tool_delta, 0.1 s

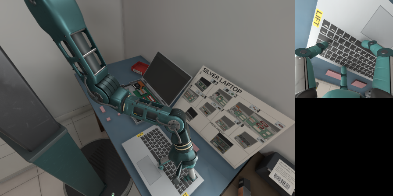R 165 579 176, 3 100 -4, -58 4 81, 101, tips 0 -55 153, 52 30 152, -52 30 152. Base. Camera 1419, 6 72 69, 100 -8 0

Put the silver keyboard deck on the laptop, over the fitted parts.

R500501502500500500483t500503500i485491500m515492500 B500500500
